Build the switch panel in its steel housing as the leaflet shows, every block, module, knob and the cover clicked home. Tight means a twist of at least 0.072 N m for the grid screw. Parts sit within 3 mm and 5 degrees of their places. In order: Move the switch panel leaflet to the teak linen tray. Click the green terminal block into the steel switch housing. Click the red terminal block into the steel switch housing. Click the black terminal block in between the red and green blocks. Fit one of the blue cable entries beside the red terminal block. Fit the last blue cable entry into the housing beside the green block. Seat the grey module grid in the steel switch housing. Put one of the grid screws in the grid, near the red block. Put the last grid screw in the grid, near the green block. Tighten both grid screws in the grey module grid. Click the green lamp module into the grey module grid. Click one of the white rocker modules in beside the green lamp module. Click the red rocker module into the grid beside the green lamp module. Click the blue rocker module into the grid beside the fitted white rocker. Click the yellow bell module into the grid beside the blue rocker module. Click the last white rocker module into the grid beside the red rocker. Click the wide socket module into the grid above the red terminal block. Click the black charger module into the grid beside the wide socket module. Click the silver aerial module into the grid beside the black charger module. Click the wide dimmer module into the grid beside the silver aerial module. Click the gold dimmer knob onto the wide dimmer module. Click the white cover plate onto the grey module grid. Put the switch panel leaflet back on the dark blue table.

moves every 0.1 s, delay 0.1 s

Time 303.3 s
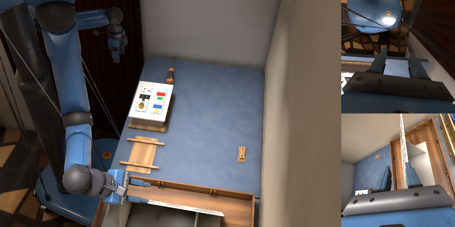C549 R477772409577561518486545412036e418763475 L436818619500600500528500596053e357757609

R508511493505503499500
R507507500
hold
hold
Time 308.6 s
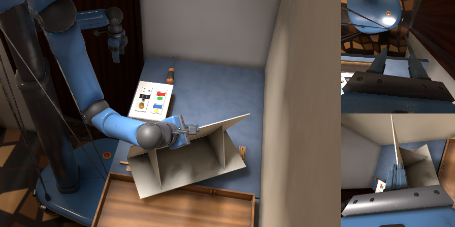C549 R517762469560555559530553421002e431764487 L436818619500600500528500596053e357757609

R524505554501484499500
R524505554501484499500
R523505555501484499500
R522505555501484499500
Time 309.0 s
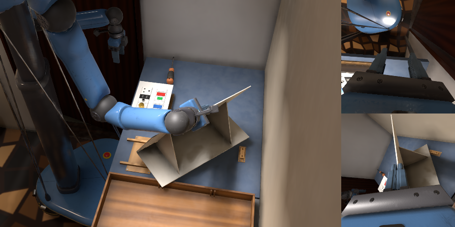C549 R528764493544553572549554431002e439763490 L436818619500600500528500596053e357757609

R522506555501485500500
R521506555501485500500
R520507556501485499500
R519508557501486499500
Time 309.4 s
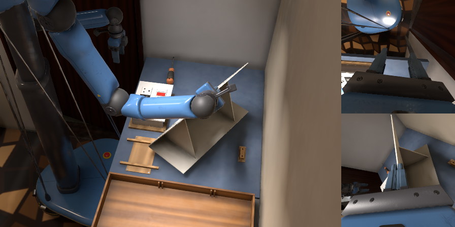C549 R538767517526552581564553445002e450759494 L436818619500600500528500596053e357757609

R517509557501486500500
R515509558500487500500
R514510558500487500500
R513510557500488500500
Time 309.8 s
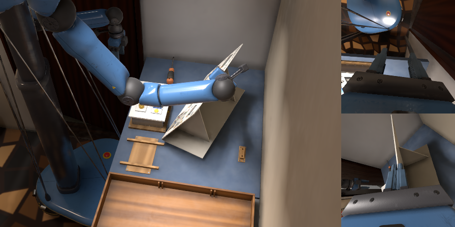C549 R546771543508552585575553461002e462753502 L436818619500600500528500596053e357757609

R511510555500490500500
R508509548500491500500
R506508541500493500500
R505509532500495500500
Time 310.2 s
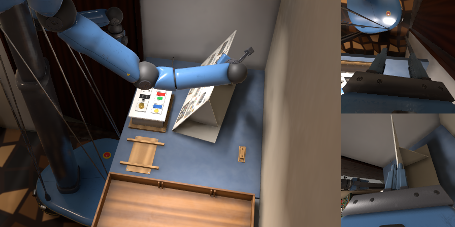C549 R550774565495552586581553473002e474744511 L436818619500600500528500596053e357757609

R503511524500496500500
R502513512
R502513503
R501509499
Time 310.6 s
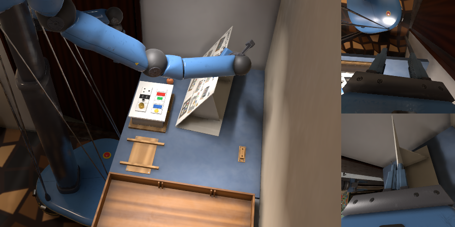C549 R552779578488552584582552479002e481736517 L436818619500600500528500596053e357757609

hold
R500507499
hold
hold
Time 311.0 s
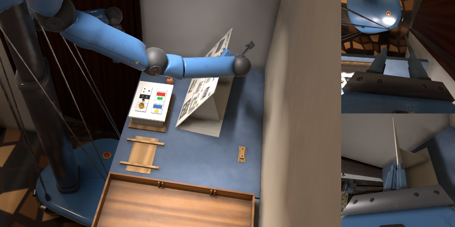C549 R552780578489552585583552479002e482735517 L436818619500600500528500596053e357757609

R500509498501500499500
R501512498502501498500
R501515498502501497500
R501518498501501497500
hold
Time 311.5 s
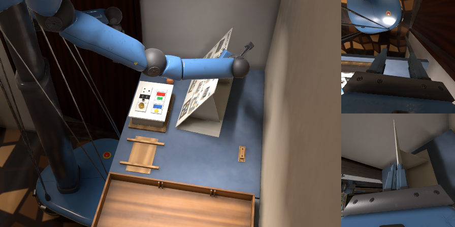C549 R552780578492549587584550479002e481736517 L435818619500600500528500596053e357756609

hold
hold
R501520498
R501522498
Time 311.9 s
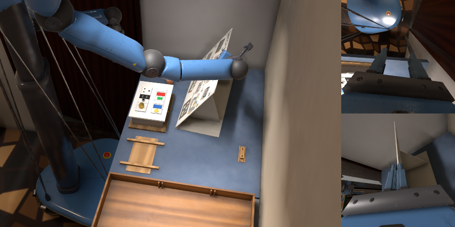C549 R552780578493548587584550479002e480737516 L435818619500600500528500596053e357757609

R501524498
R505504500500500500500 L504502500
hold
hold
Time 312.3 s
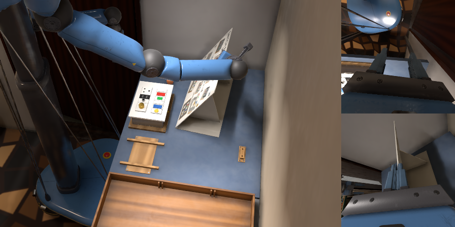C549 R552780578493548587584550479002e480737516 L435818619500600500528500596053e357757609

hold
hold
hold
R500500500
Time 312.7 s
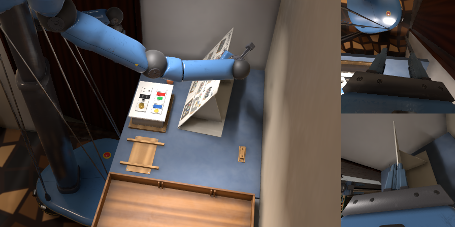C549 R554780578493549587584550479002e480737517 L436818619500600500528500596053e357757609

hold
hold
hold
hold
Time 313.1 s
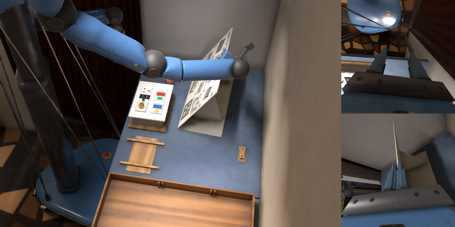C549 R554780578493549587584550479002e480737517 L436818619500600500528500596053e357757609

hold
hold
hold
R501501500500500500540
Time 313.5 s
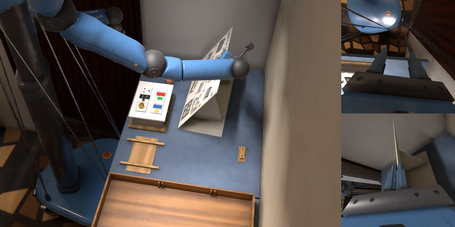C549 R554780578493549587584549479002e480737517 L436818619500600500528500596053e357757609

R501501500500500500540
R500501500500500500540
R499501500500500500540
R499501500500500500540
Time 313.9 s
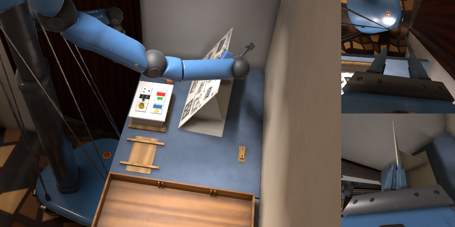C549 R554780578493549587584550479002e480737517 L436818619500600500528500596053e357757609

R500501500500500500529
hold
hold
hold
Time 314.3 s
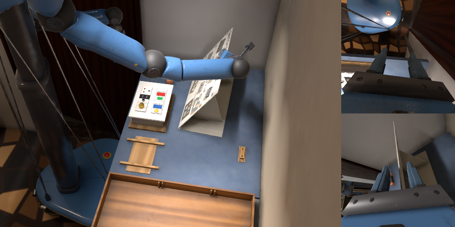C549 R554780578493549587584549479042e480737517 L436818619500600500528500596053e357757609

hold
hold
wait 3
R501503500501500500500
hold
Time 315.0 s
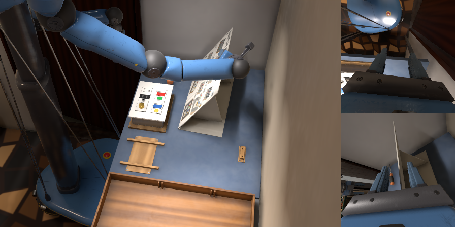C549 R554780578493549587584550479045e480737517 L436818619500600500528500596053e357757609

R501501499
hold
R501501500
R501500500500500500514
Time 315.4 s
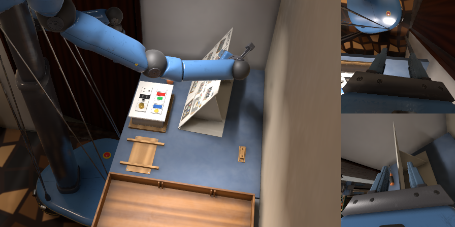C549 R554780578493548587584550479045e480737516 L436818619500600500528500596053e357757609

R504491499
R507480497
R504465498
R498454500
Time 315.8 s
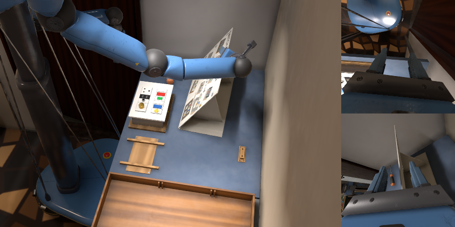C549 R556775577493548587584550479059e481736516 L436818619500600500528500596053e357757609

R494451502
R494455502
R496466502
R499478501
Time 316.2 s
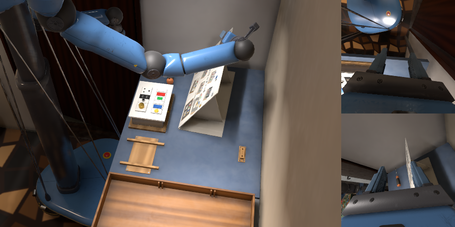C549 R554755578493549587584549479059e479738516 L436818619500600500528500596053e357757609

R500490500
hold
hold
hold
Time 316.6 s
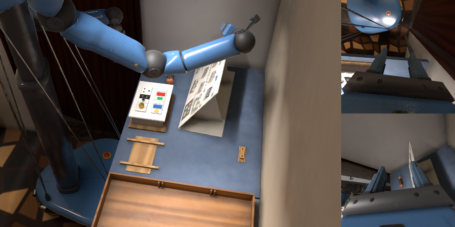C549 R554749578493548587584550479059e480737516 L436818619500600500528500596053e357757609

hold
hold
hold
hold
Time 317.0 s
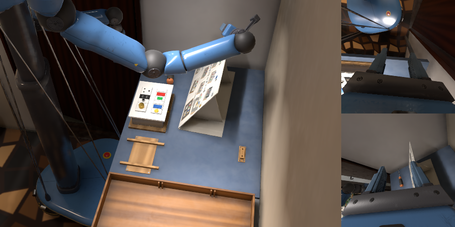C549 R554748578493548587584550479059e480737516 L436818619500600500528500596053e357757609

R500501500
hold
hold
hold
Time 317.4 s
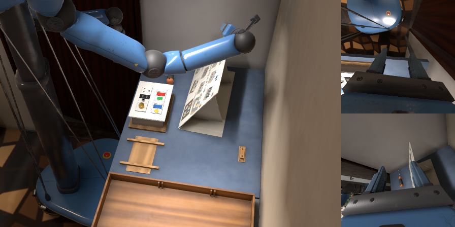C549 R554748578493548587584550479059e480737516 L436818619500600500528500596053e357757609

hold
hold
hold
hold
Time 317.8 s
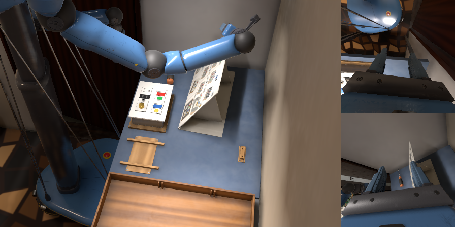C549 R554748578493548587584550479059e480737516 L436818619500600500528500596053e357757609

done
